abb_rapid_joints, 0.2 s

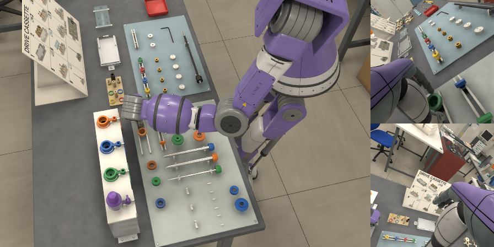R joints 120 24 -78 123 -100 102 -84, 355 3 480, 0 0 -100, 100 0 0, 96, tips 15 -12 123, 21 106 124, 4 106 125, -13 107 122. L joints 27 18 -11 75 55 -75 -70, 439 162 22, 0 0 -100, -34 94 0, 24, tips 15 -19 125, 15 -74 126, 7 -43 74, -10 -40 66. Torso joints 532. Base. Camera 191 944 1141, 6 -57 -82, -99 -11 0
T_ROB_R: MoveAbsJ [119.6,24.4,-77.9,123.1,-99.9,102.4,-84.0], vmax, fine, tool0;
T_ROB_R: g_MoveTo 96.0;
T_ROB_R: Set_thumb [14.9,-12.1,123.1];
T_ROB_R: Set_index [21.1,105.6,124.2];
T_ROB_R: Set_middle [3.9,106.3,125.3];
T_ROB_R: Set_ring [-12.5,106.7,121.6];
T_ROB_L: MoveAbsJ [27.0,17.8,-10.9,74.6,54.7,-75.1,-69.6], vmax, fine, tool0;
T_ROB_L: g_MoveTo 24.3;
T_ROB_L: Set_thumb [15.3,-19.3,124.6];
T_ROB_L: Set_index [15.0,-74.2,125.7];
T_ROB_L: Set_middle [6.6,-43.0,73.8];
T_ROB_L: Set_ring [-9.8,-40.5,66.0];
Set_torso [532.3];
Set_base [0.0,0.0,0.0];

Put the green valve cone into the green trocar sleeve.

T_ROB_L: MoveAbsJ [26.9,17.8,-10.9,74.7,54.6,-75.0,-69.6], vmax, fine, tool0;
T_ROB_L: g_MoveTo 22.1;
T_ROB_L: Set_thumb [15.4,-22.3,124.6];
T_ROB_L: Set_index [14.9,-71.2,125.7];
T_ROB_L: Set_middle [6.6,-43.1,74.0];
T_ROB_L: Set_ring [-9.8,-40.5,65.5];
Set_base [-0.1,0.0,0.0];
